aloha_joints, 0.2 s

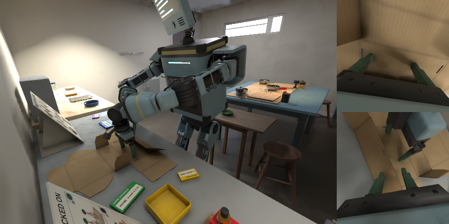R joints 64 42 -77 117 42 -57 -7, 439 -76 48, 42 44 -80, 91 -20 37, 46. L joints 91 6 -102 63 -89 76 -122, 499 20 15, -9 0 -100, 1 -100 0, 106. Torso joints 500. Base. Camera 771 636 455, -62 -70 -36, -74 67 -4
[1.586, 0.103, -1.787, 1.106, -1.557, 1.324, -2.122, 0.96, 1.122, 0.728, -1.346, 2.042, 0.732, -1.003, -0.121, 0.42, 0.500, 0.000, 0.000, 0.000]

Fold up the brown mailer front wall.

[1.591, 0.106, -1.785, 1.108, -1.547, 1.335, -2.135, 0.97, 1.118, 0.715, -1.350, 2.017, 0.699, -1.000, -0.119, 0.42, 0.498, 0.000, 0.000, 0.000]
